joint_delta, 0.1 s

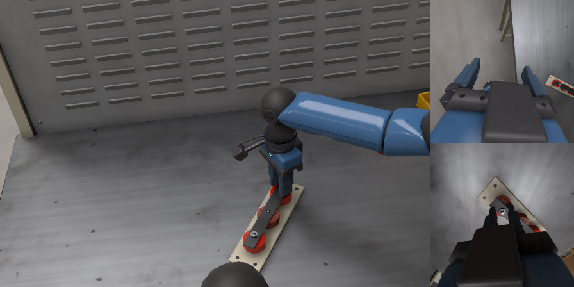R joints -12 42 44 0 -86 121, 650 -94 60, 0 0 -100, -95 32 0, 27. L joints 28 8 137 0 -115 5, 444 408 284, 45 24 -86, 53 -85 4, 94. Torso joints 785. Base. Camera 103 570 1002, 54 -49 -68, -72 -69 -9

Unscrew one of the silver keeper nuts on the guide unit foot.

R499496508499499501473 B500500500
